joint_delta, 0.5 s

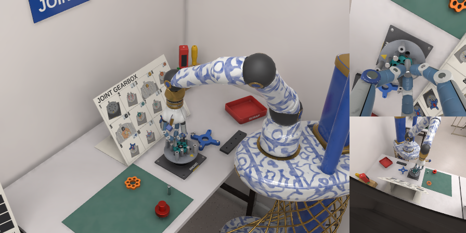R joints -44 38 -74 118 44 59 1, 434 -95 149, 0 0 -100, 59 -81 0, 9, tips 0 -12 146, 11 6 147, -11 6 147. Torso joints 580. Base. Camera 662 1025 1148, -16 -77 -62, -98 20 0

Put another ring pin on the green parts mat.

R403504493506502499587491t500506497i493496496m508496496 B500500500
